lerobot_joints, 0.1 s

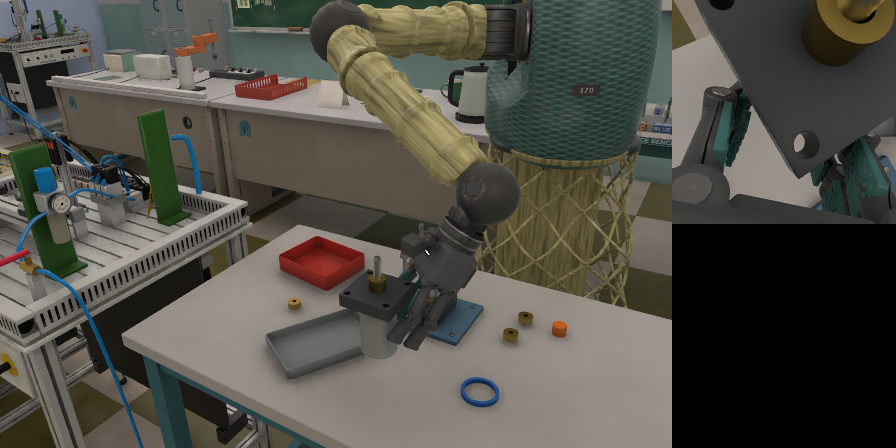R joints 100 37 60 84 -109 -82 -63, 901 -356 110, 20 -50 -84, -92 -39 1, 53. Torso joints 672. Base. Camera 1600 -281 607, -88 -21 -43, -21 98 -5
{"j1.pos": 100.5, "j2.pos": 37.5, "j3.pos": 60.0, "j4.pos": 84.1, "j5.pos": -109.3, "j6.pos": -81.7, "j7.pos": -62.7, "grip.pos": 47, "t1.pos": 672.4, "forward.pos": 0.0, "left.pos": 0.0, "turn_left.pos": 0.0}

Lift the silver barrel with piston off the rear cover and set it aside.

{"j1.pos": 97.2, "j2.pos": 36.4, "j3.pos": 60.0, "j4.pos": 81.8, "j5.pos": -111.9, "j6.pos": -79.6, "j7.pos": -61.7, "grip.pos": 37, "t1.pos": 674.7, "forward.pos": -0.1, "left.pos": 0.0, "turn_left.pos": 0.0}
